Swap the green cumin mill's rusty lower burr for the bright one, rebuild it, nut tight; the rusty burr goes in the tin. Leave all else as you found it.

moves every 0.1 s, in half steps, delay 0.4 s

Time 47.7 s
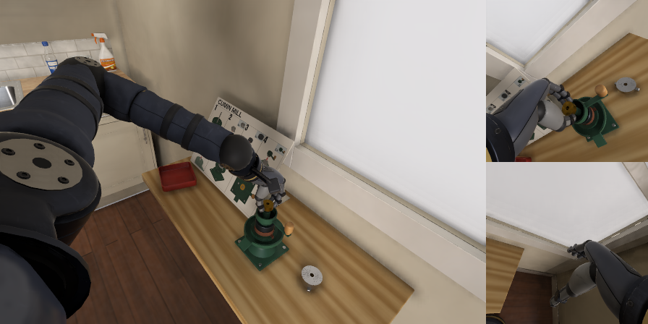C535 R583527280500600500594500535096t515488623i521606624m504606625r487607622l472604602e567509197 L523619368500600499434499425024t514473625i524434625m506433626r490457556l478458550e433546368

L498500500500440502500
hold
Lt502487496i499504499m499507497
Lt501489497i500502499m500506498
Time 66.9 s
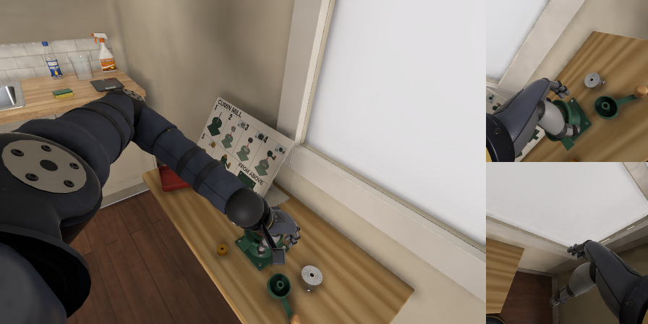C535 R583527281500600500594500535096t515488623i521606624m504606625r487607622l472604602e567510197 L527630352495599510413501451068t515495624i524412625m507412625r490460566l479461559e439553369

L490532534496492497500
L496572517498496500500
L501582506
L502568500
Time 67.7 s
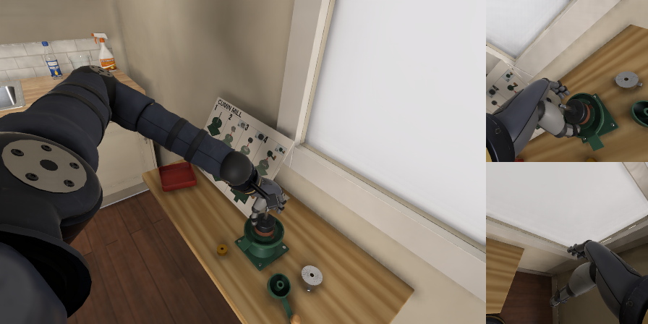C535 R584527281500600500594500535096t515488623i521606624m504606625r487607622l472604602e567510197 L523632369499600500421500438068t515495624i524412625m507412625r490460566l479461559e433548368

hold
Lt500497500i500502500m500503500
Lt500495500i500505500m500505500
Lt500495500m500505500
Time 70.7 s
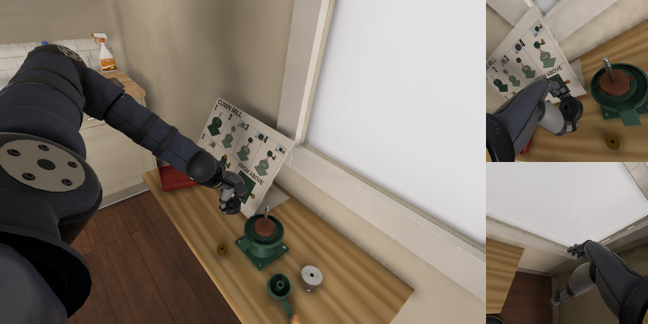C535 R583527281500600500594500535096t515488623i521606624m504606625r487607622l472604602e567510197 L498640383499600500443500418049t515486625i524422626m506422625r490457556l478458551e424540365

L500520498
hold
hold
hold
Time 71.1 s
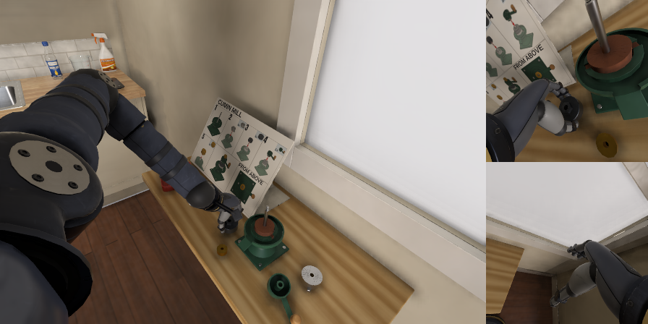C535 R583527281500600500594500535096t515488623i521606624m504606625r487607622l472604602e567510197 L498658383499600500443500418049t515486625i524422626m506422625r490457556l478458551e431549367

L500498500
hold
hold
hold
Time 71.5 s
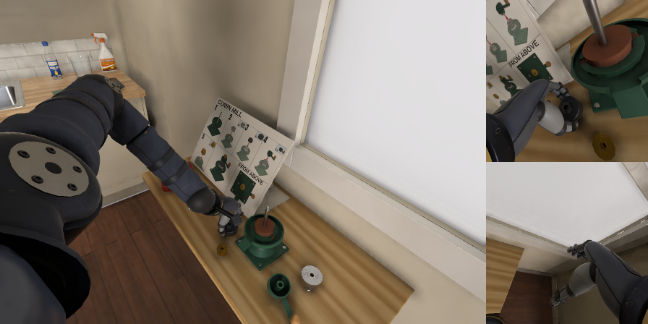C535 R583527280500600500594500535096t515488623i521606624m504606625r487607622l472604602e567510197 L497660383499600501443500418049t515485624i524422626m506422625r490457556l478458551e432550367

Lt501480497
L500500500t501490499i499505499m500505499
Lt500501500i500499500m500499500
Lt500501500i500498500m500498500
Lt500502500i500497500m500497500
Lt500503500i500496500m500496500
Lt500508500i500492500m500492500r500501502l500501502
Lt500507500m500493500r500501504l500501503
Lt500504500r500503505l501502506
Lr500501506l501500504
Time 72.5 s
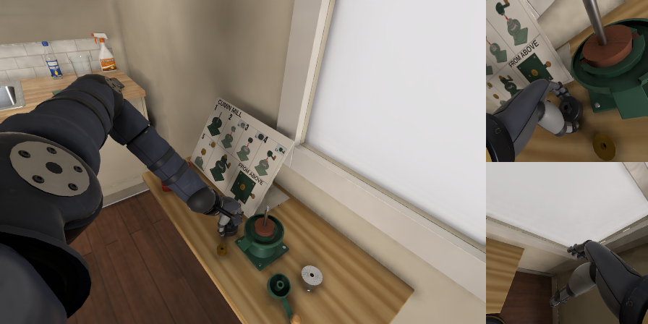C535 R583527280500600500594500535096t515488623i521606624m504606625r487607622l472604602e567510197 L497660383499600501443500418054t515488625i524419626m506419625r490457556l478458551e432550367

Ll500500502
L500486500r500499503l500500502
L500466500r500500502
L505442495500502500500r500500502
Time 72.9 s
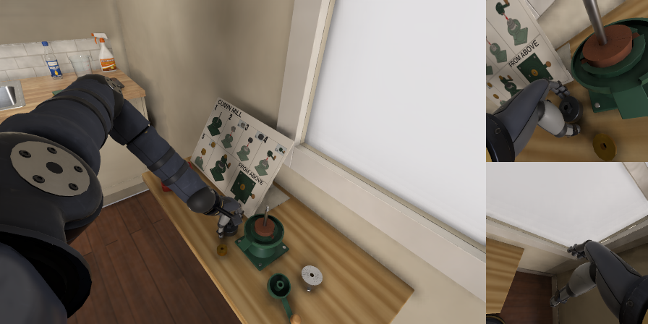C535 R583527280500600500594500535096t515488623i521606624m504606625r487607622l472604602e567510197 L497660383499600501443500418068t515495625i524412626m507412625r490460561l478460555e432550367

L515420490500504500500l500500501
L532412482500510498500
L547416472500516500500l501500501
L556420466500518500500
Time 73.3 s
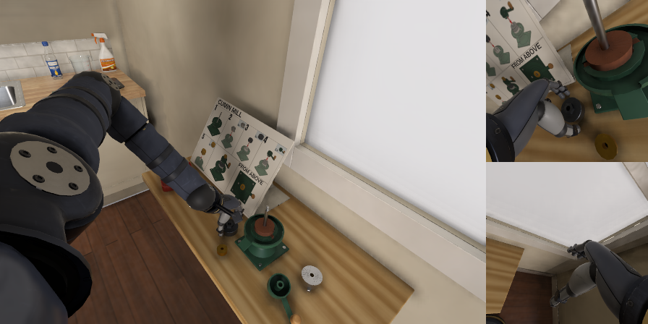C535 R583527281500600500594500535096t515488623i521606624m504606625r487607622l472604602e567510197 L497655383499600501443500418069t515495625i524412626m507412625r490460565l478460558e429546367

L558422466498520500500
L558422466498520500500l500501501
L558420466500520500500
L552442469500518500500
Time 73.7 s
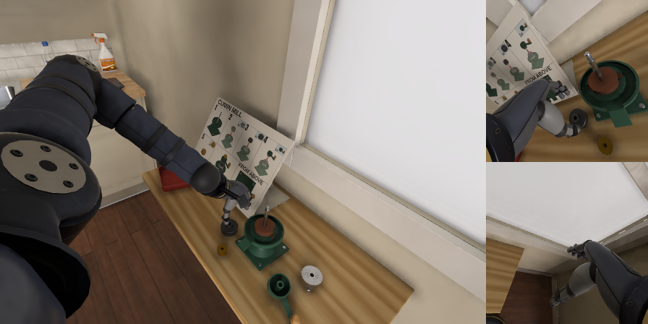C535 R583527280500600500594500535096t515488623i521606624m504606625r487607622l472604602e567510197 L505636378500600501436500424069t515495625i524412626m507412625r490459566l479460559e424540365

L543476474500514500500
L530520482498510498500
L513558494
L502578500500500500500
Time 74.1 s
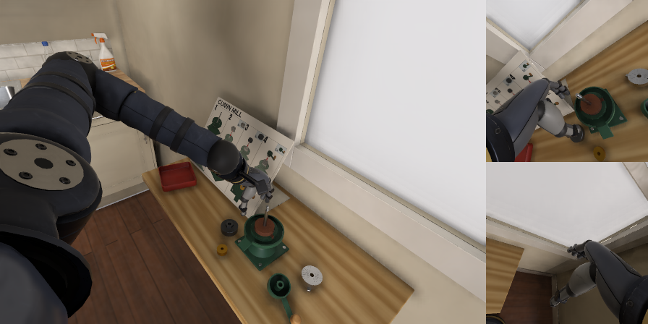C535 R583527280500600500594500535096t515488623i521606624m504606625r487607622l472604602e567510197 L518619371500600501425500434069t515495625i524412626m507412625r490459566l479461560e426541366

L498580500
L498564500
L500544500
L500524500
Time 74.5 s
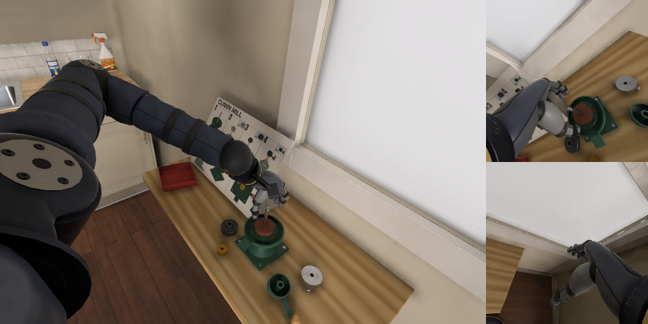C535 R583527280500600500594500535096t515488623i521606624m504606625r487607622l472604602e567510197 L523626368500600500421500438069t515495625i524412626m507412625r490459566l479461560e431546367

hold
hold
hold
hold
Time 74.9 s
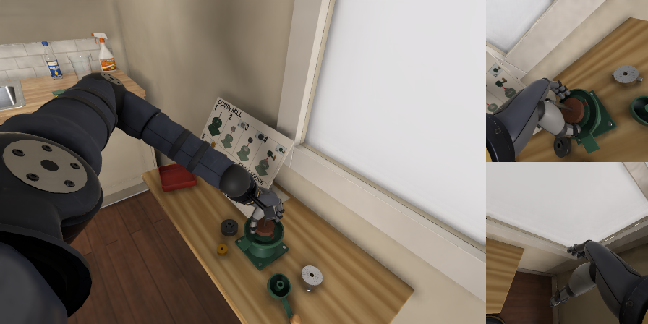C535 R583527281500600500594500535096t515488623i521606624m504606625r487607622l472604602e567510197 L523639368500600500421500438069t515495625i524412626m507412625r490459566l479461560e435550368

Lt500496500i499504500m500505500
hold
Lt500496500i500504500m500505500
L500500498t500496500i500504500m500501500
Li500504500
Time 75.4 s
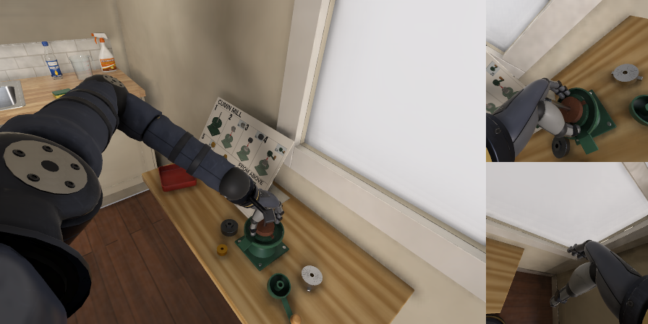C535 R583527280500600500594500535096t515488623i521606624m504606625r487607622l472604602e567510197 L523639368500600500421500438067t515494625i524412626m506413625r490459566l479461560e435550368

Lt500496500i500505500
Lt500496500i500500499
Lt500501500
Lt501493499i500504500m500504499r500500499l500500499
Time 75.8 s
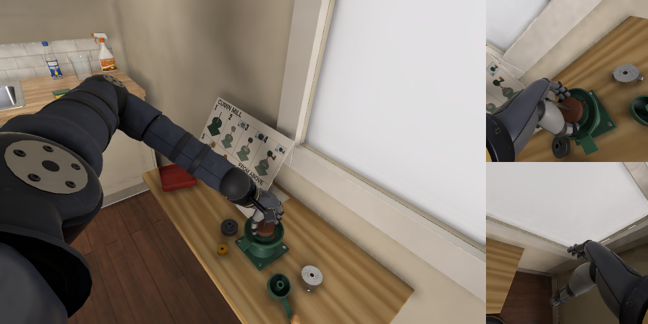C535 R583527281500600500594500535096t515488623i521606624m504606625r487607622l472604602e567510197 L523639368500600500421500438058t515489625i524418626m506415626r490459566l479461560e435550368

Lt501485498i499508500m500508498r500500497l501500497
Lt501479497i499510500m500511498
Lr500500497l501499497
Lt502480497i499512499m500509499r500500497l501500497
Li499513498l500500498e496510497
Lt502480497r500500497l500500498
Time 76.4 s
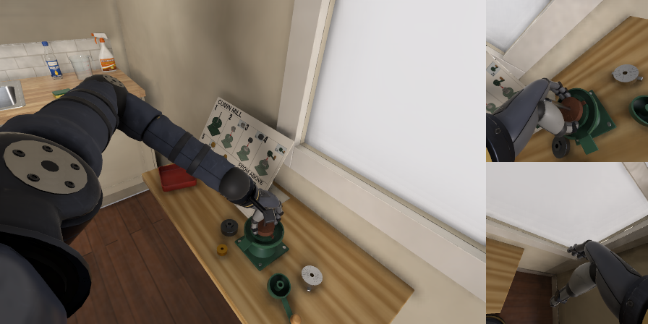C535 R583527280500600500594500535096t515488623i521606624m504606625r487607622l472604602e567510197 L523639368500600500421500438050t515485624i523420625m506420624r490460563l479461557e435550368

Lt502479496l500500498e494512497
Lr499499497l500499498
Le496512497
Le491516495
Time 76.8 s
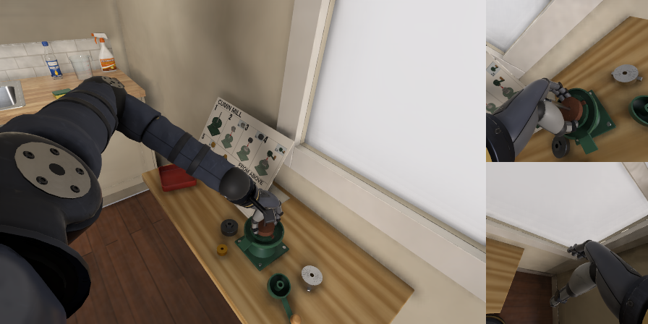C535 R583527280500600500594500535096t515488623i521606624m504606625r487607622l472604602e567509197 L523639368500600500421500438049t515485624i523421625m506421625r491460561l479461555e434551368

Lr500499499l500499499
Le491516495
Le489520493
Lr500499499l500499499e489524491
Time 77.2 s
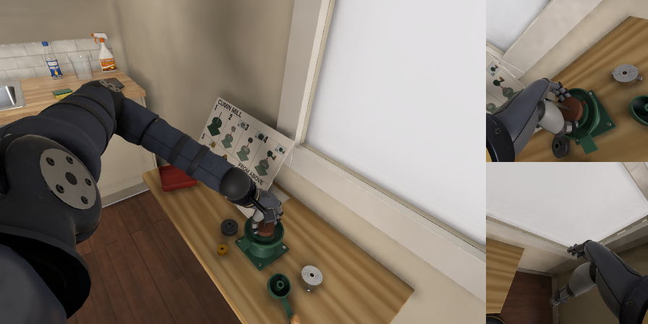C535 R583527280500600500594500535096t515488623i521606624m504606625r487607622l472604602e567510197 L523639368500600500421500438049t515485624i523421625m506421625r490459557l479460552e433554367

Le489524491
Le487528490
Le486532488
Le484542482
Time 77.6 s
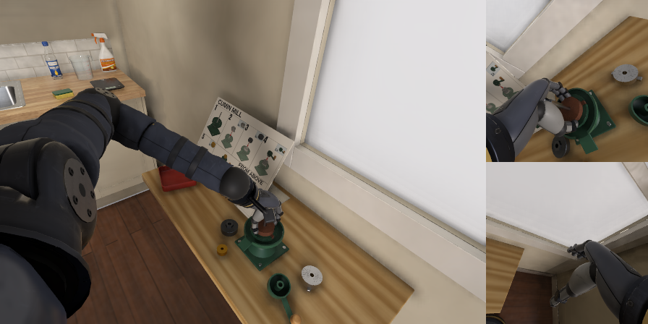C535 R583527280500600500594500535096t515488623i521606624m504606625r487607622l472604602e567509197 L523639368500600500421500438049t515485624i523421625m506421625r490458557l478459551e430558366

L502502500e483550478
Le482556474
Le484562468
L500490500e486546474
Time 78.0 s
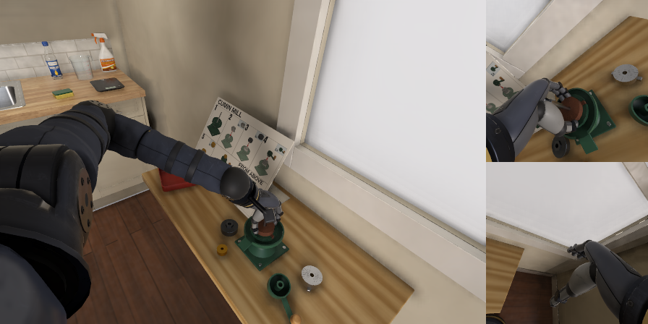C535 R583527280500600500594500535096t515488623i521606624m504606625r487607622l472604602e567509197 L523639368500600500421500438049t515485624i523421625m506421625r490457556l478458551e427565363

L500468500e493508493
L502442500
L502422500
L502408498
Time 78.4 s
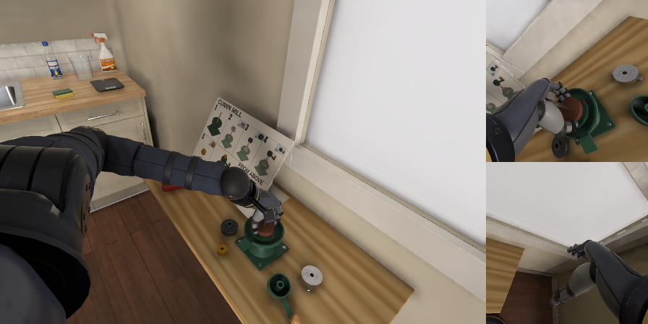C535 R583527280500600500594500535096t515488623i521606624m504606625r487607622l472604602e567509197 L523638368500600500422500438049t515485624i523421625m506421625r490457556l478458551e424576357

L502406498
L495414505
L484426516500498500500
L466452533500496500500
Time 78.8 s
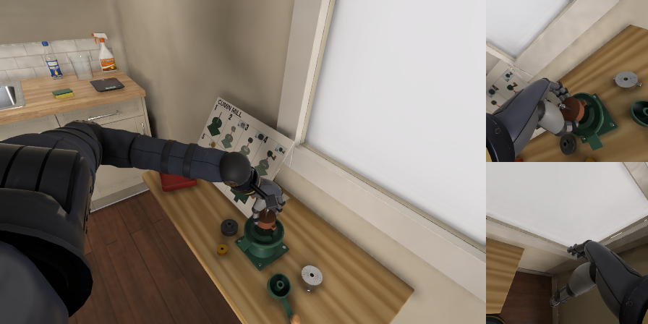C535 R583527281500600500594500535096t515488623i521606624m504606625r487607622l472604602e567510197 L523624368500600500422500438049t515485624i523421625m506421625r490457556l478458551e423568360

L442492552500492500500
L426524566500490500500
L422534571500488500500
L424532570500488500500e458526457
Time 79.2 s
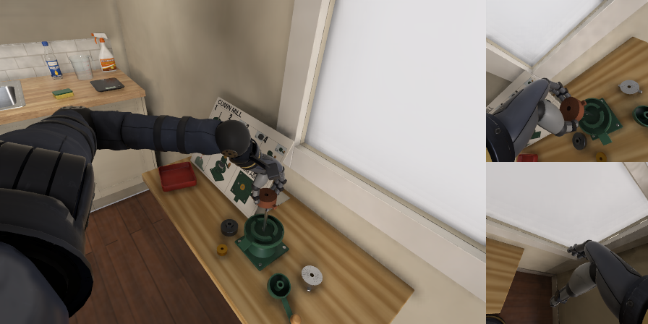C535 R584527281500600500594500535096t515488623i521606624m504606625r487607622l472604602e567510197 L519609372500600500422500437049t515485624i523421625m506421625r490457556l478458551e419566359

L426532568502490502500e463514464
L428532568502490502500e470512468
L428532568500490500500e476512471
L426532568500488500500e481508476
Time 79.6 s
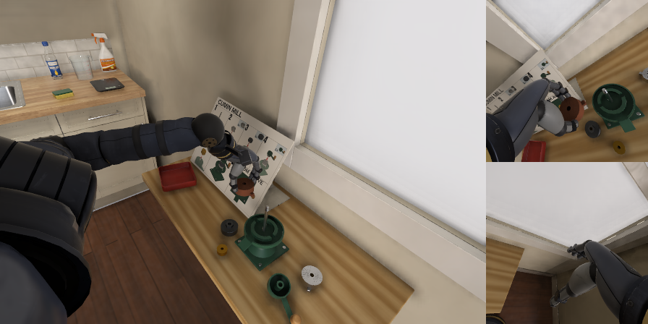C535 R583527281500600500594500535096t515488623i521606624m504606625r487607622l472604602e567510197 L503616387501600499428500431049t515485624i523421625m506421625r490457556l478458551e408576348

L424532568502488500500e489516479
L426532568502490500500e496518482
L426532566500490500500e499510492
L426530568500488502500
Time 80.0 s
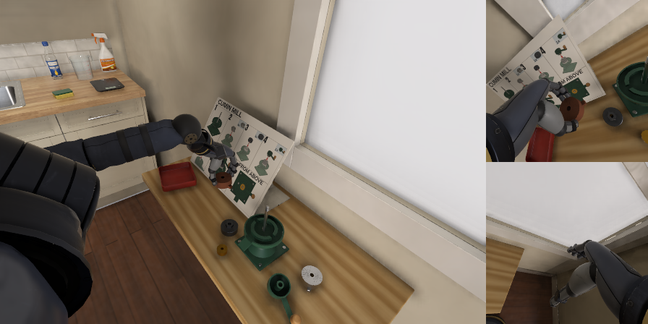C535 R583527281500600500594500535096t515488623i521606624m504606625r487607622l472604602e567509197 L487624403500600499434500425049t515485624i523421625m506421625r490457556l478458551e403578342

L426530568502488502500
L428530568502490500500
L426532568502490500500
L426530568502490500500
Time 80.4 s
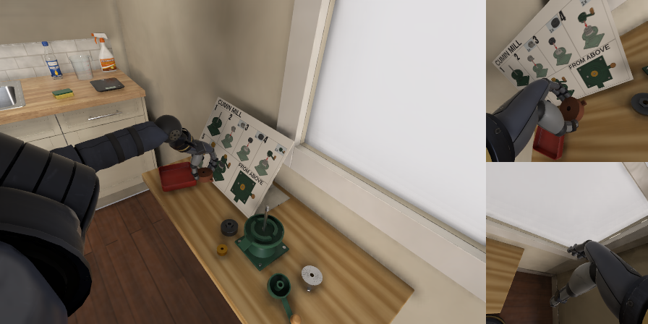C535 R583527281500600500594500535096t515488623i521606624m504606625r487607622l472604602e567510197 L470632418500600499440499420049t515485624i523421625m506421625r490457556l478458551e402581340

L428530566502490502500
L437526559500490502500
L451518545500492500500
L471508526502494500500
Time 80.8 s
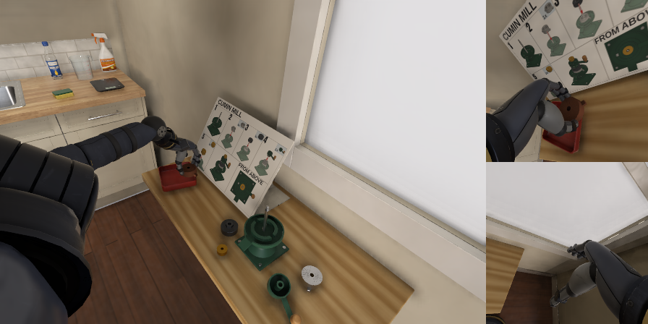C535 R583527281500600500594500535096t515488623i521606624m504606625r487607622l472604602e567510197 L454639433500600500446500416049t515485624i523421625m506421625r490457556l478458551e406581343

L487500510
hold
hold
hold
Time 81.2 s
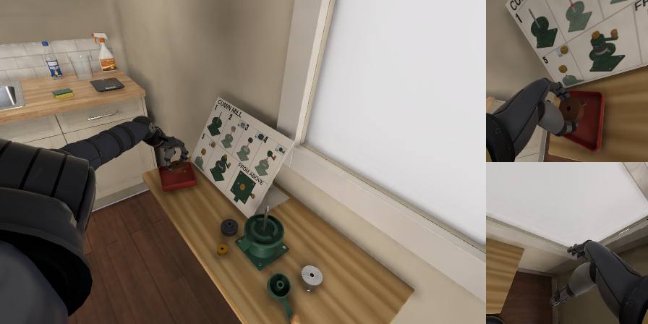C535 R583527281500600500594500535096t515488623i521606624m504606625r487607622l472604602e567510197 L443645443500600500451500413049t515485624i523421625m506421625r490457556l478458551e412581347

hold
L503510492501500504500
L506526485501502506500
L504540487
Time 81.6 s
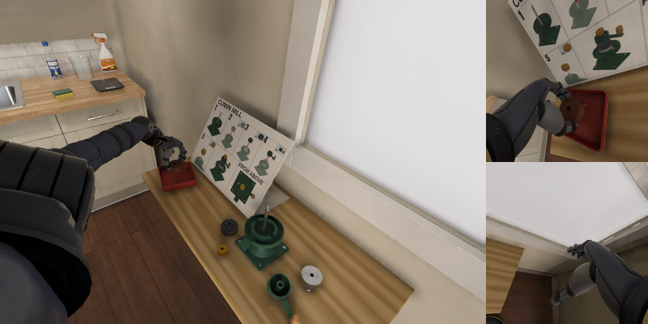C535 R583527281500600500594500535096t515488623i521606624m504606625r487607622l472604602e567510197 L443644444500600500452500412049t515485624i523421625m506421625r490457556l478458551e412581348

L501544496
L502538498
L502524498
L500510500
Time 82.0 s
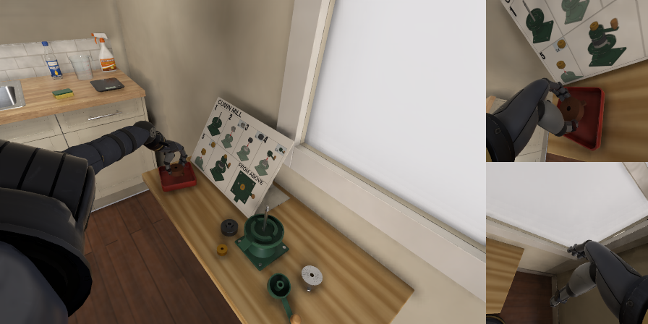C535 R583527281500600500594500535096t515488623i521606624m504606625r487607622l472604602e567510197 L443650442497600500451499413049t515485624i523421625m506421625r490457556l478458551e413583347

hold
hold
hold
L500502498t500484498i500508500m500506499
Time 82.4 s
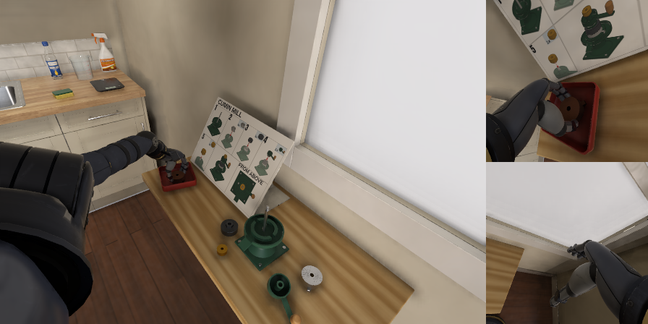C535 R583527281500600500594500535096t515488623i521606624m504606625r487607622l472604602e567510197 L444657442498600501451499413049t515485624i523421625m506421625r490457556l478458551e416586347

Lt500495500i500503500m500502500
Lt500501500i500499500m500499500
Lt500502500i500498500m500498500
Lt500503500i500497500m500497500
L500500500t500504500i500496500m500496500
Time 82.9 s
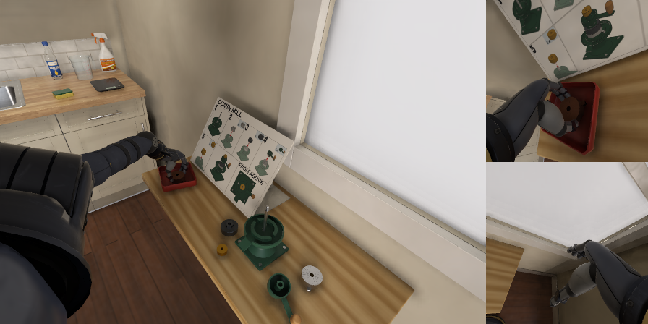C535 R583527281500600500594500535096t515488623i521606624m504606625r487607622l472604602e567510197 L444657442498600501451500413050t515485624i524421625m506421625r490457556l478458551e416586347

Lt500505500i500495500m500495500r500500503l500502504
Lm500497500r500501504l500501503
Lr500502507l501502505
Ll501500503
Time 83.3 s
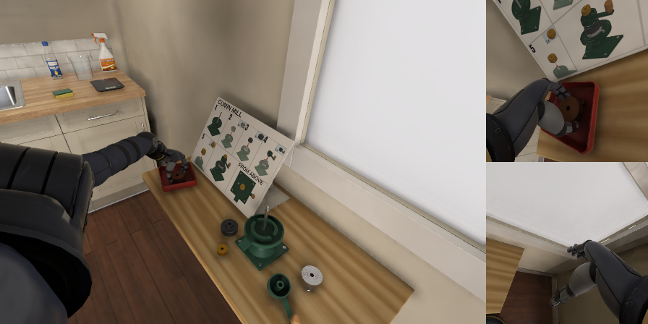C535 R583527281500600500594500535096t515488623i521606624m504606625r487607622l472604602e567510197 L444657442497600501451499413057t515489624i524417625m506417625r490457556l478458551e416586347

Lr500499503l500500503
Lr500500502l500500502
Lr500500502e507512495
L500494500l500500501e513520490
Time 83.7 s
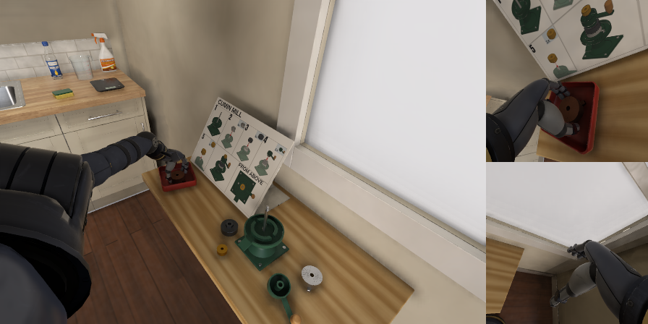C535 R583527280500600500594500535096t515488623i521606624m504606625r487607622l472604602e567510197 L444657442497600501451499413064t515493624i524414626m507414625r490459563l479460556e416586347

L500476500r500501501l500500501e503514490
L500450498
L505422493
L514406486
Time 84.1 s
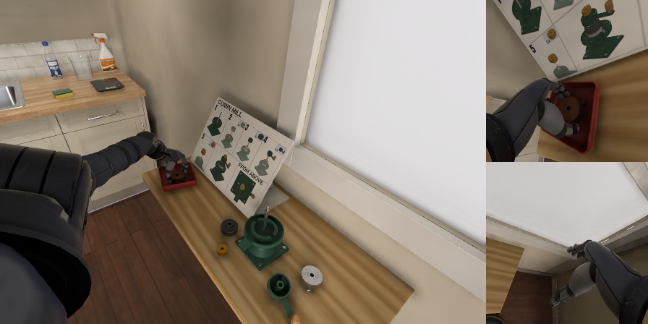C535 R583527281500600500594500535096t515488623i521606624m504606625r487607622l472604602e567510197 L444656442498600501451499413064t515493624i524414626m507414625r490459565l478460558e418588346

L532408470l501501501
L551422455500506500500
L565444443498520500500
L576464436498534500500
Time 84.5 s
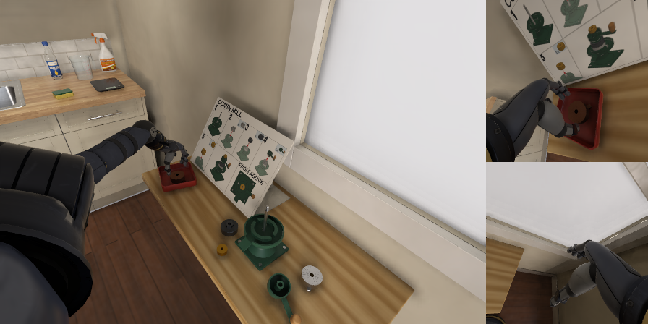C535 R583527281500600500594500535096t515488623i521606624m504606625r487607622l472604602e567510197 L445641440497600501451500413064t515493624i524414626m507414625r490460566l478460559e411585344

L580478431498536498500
L581486429498532498500
L581488427498528498500
L583486427498526498500
